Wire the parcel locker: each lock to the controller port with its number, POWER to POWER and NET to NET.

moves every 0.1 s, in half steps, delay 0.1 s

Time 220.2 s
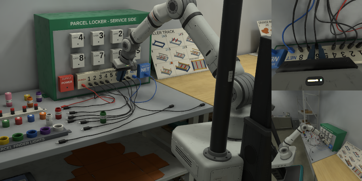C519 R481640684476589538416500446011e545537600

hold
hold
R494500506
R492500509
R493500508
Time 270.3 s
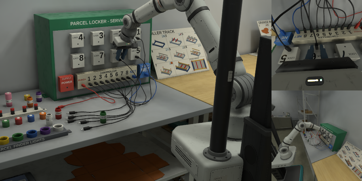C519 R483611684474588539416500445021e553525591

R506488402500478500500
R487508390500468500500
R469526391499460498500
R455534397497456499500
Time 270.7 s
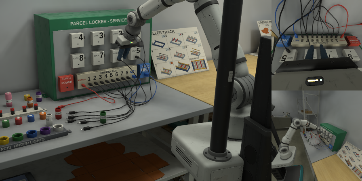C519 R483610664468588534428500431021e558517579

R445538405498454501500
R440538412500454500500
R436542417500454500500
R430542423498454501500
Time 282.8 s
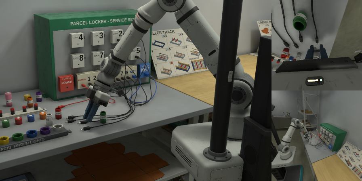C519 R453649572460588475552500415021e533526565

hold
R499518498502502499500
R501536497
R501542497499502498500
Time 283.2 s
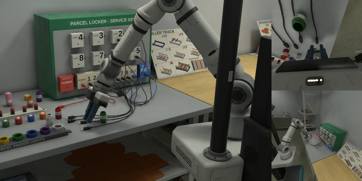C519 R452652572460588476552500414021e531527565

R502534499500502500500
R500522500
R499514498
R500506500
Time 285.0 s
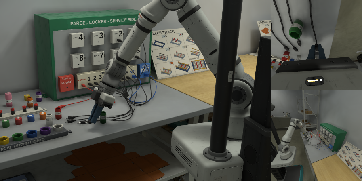C519 R461645572459588478547500412011e543519562

R581402520500530500500
R582408531500538500500
R577416541499544498500
R571426551499550498500
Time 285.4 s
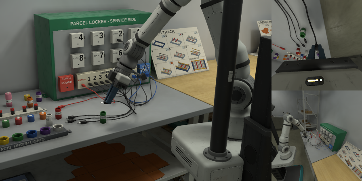C519 R477625577454588488525500403011e567507554

R558436566500554500500
R543448579502556499500
R525460592502556499500
R508470602500554500500
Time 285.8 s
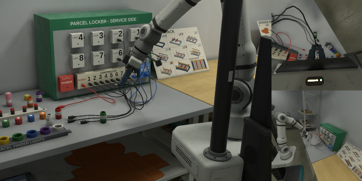C519 R488613591454588506487500401011e580504550

R492480611500552500500
R479488616502550499500
R468496620502548499500
R460500622500546500500
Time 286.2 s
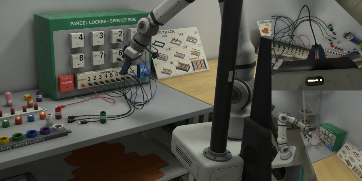C519 R486609614459589522453500412011e572506557

R455502623500542500500
R451506623502540499500
R446508623503536501500
R443512622503534501500
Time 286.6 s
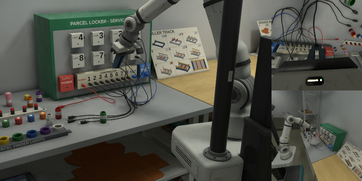C519 R476610639468589533429500430011e557514570

R445516613501528502500
R450516598501522502500
R459514574501514502500
R470512552
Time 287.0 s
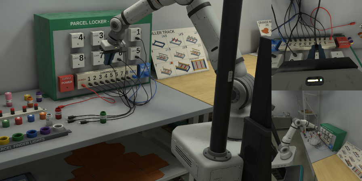C519 R465613661474589538417500444011e545525583

R481510532502502499500
R492504514
hold
hold
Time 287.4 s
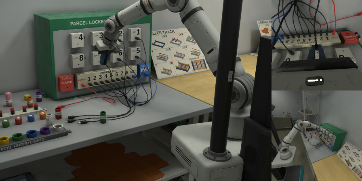C519 R462614666475588539416500446011e542528585

hold
hold
R493500508498500501500
R489502518
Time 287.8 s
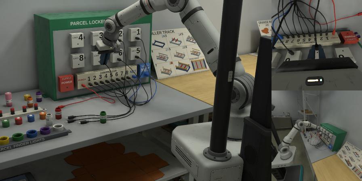C519 R461614667475588539416500446011e542529586

R489502518
R492500514501500502500
R493498511
R494500510
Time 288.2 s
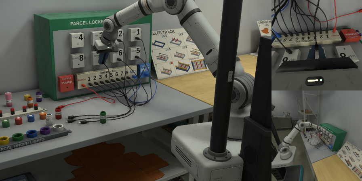C519 R459615670474588539416499446011e540531588

R495500507
hold
hold
hold
R493498508
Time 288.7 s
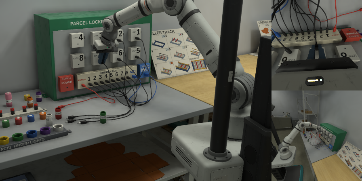C519 R459615670474589539416499446011e540532589

R488498516
R486498520
R486498520
R486500520
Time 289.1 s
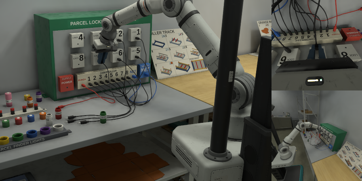C519 R458615672475589538416499446011e539534590

hold
R491498512504500502500
hold
hold
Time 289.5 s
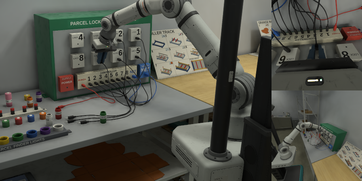C519 R458615672476589538416500446011e538535590

R488498516
hold
R493500508
R500500500
R501498497
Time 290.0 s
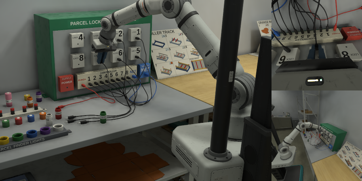C519 R458615672475589538416500446011e539534590

hold
R501498497
hold
R501498497500500500510
hold
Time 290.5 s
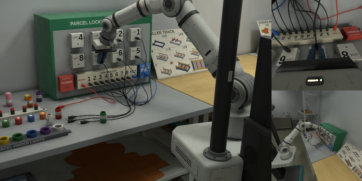C519 R458615672474588539416499446013e539533590

hold
hold
R501498497
R508482486
R515468470500498500500
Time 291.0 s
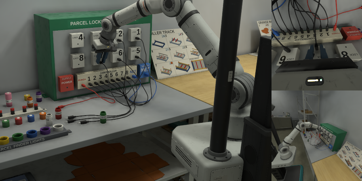C519 R458614672474588539416499446021e540532589

R521462444500492500500
R523474420500484500500
R511494403500472500500
R497514398500462500500
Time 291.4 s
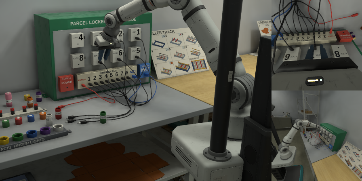C519 R462608659471588537420499440021e547522579

R481530403500456500500
R473536409500452500500
R467538418499450498500
R462540422499450498500
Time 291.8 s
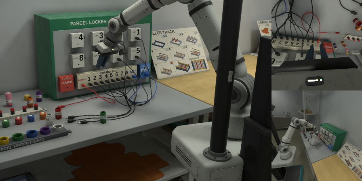C519 R459614639461588526444500417021e548519574

R459542424498450501500
R457540425498450501500
R456540428500448500500
R454542432500448500500
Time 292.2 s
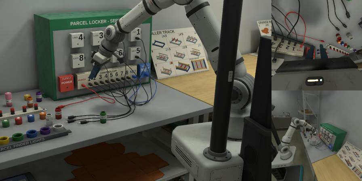C519 R450622623454588510477499403021e543522573

R452544433500448500500
R451546436500448500500
R451552438500450500500
R453558442500452500500
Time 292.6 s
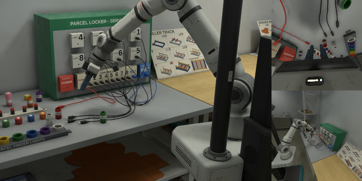C519 R440632609454588493514499401021e534529574

R460562451500458500500
R470560464499468503500
R482550480499482503500
R490538490500492500500
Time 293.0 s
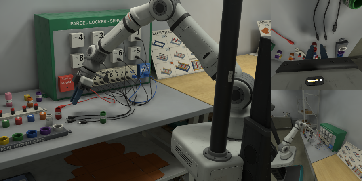C519 R433645600457588481540499408021e525538576

R497520495
hold
hold
hold
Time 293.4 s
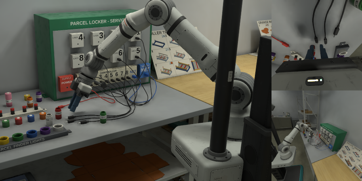C519 R432649599457588480541499409021e524539577

R498518501500492500500
R498536501500486500500
R498544501500490500500
R500534500
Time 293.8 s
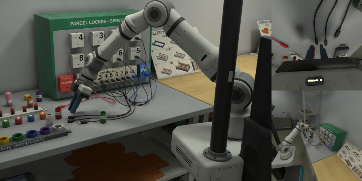C519 R432654599459588477547499412021e521543578

R501522497
R500514500
R500506500
hold
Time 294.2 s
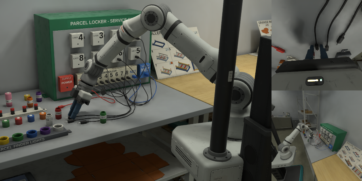C519 R432658599459588477547500412021e520545579

hold
R500500500500500500479
hold
hold
hold
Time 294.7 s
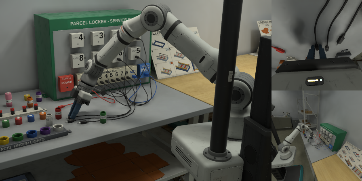C519 R432658599458588477547499412011e520545579

hold
hold
R503488501
R506468503500502500500
R515440510500508500500
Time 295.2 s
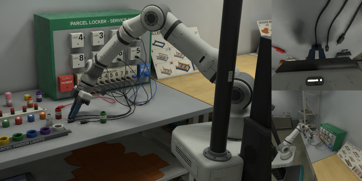C519 R432656599458588477547500412011e521543579

R524416518500516500500
R533402529500526500500
R543396538500536500500
R545396543499542498500
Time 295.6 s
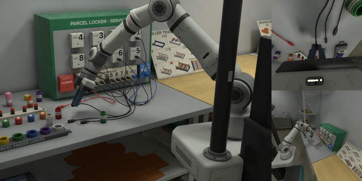C519 R438639604455588484534500406011e532531576

R547398547499544498500
R546404552500546500500
R546410556500548500500
R546416559500550500500
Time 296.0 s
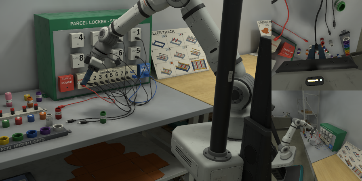C519 R447618614452588498502499400011e546520571

R546424564500552500500
R543428567502554499500
R542434573501554497500
R538440578500554500500
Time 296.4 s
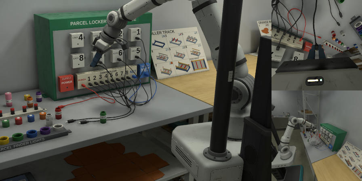C519 R456602628456588516465500406011e554515569

R536448583500554500500
R531454590500554500500
R524460597500554500500
R515472598500548500500
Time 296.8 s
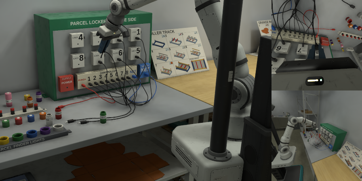C519 R463591646465588531432499426011e554516573

R502486591500538500500
R493498576500524500500
R487504554502512499500
R490504531
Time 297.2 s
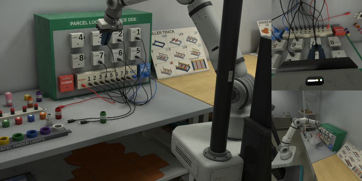C519 R463589664474589538417499445011e547523581

R494500513501502502500
hold
hold
hold
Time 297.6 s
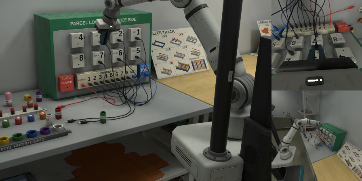C519 R462590666474588539416499446011e547524582

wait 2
R494500506
R487500514
R487500517
R492500514
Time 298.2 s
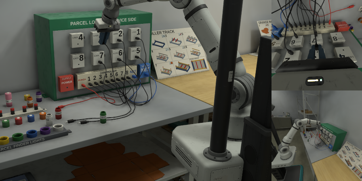C519 R460590668474588539416499446011e545526584

R494498510
R493498508
R494500506
hold
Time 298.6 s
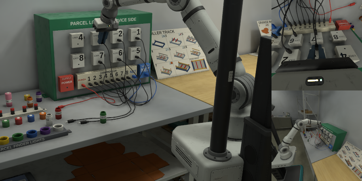C519 R459590670475589539416499446011e543528586

hold
hold
R494498506
R489498513
R488498519503500501500
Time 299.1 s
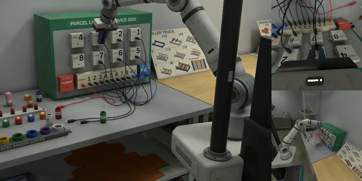C519 R459590671475589538416500446011e542529587

R488498519
R487500517
hold
hold
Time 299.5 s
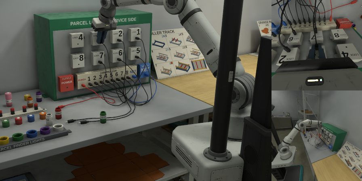C519 R458590672476589538416500446011e541531588

R490498515
R488498516
R494500506
R501500497
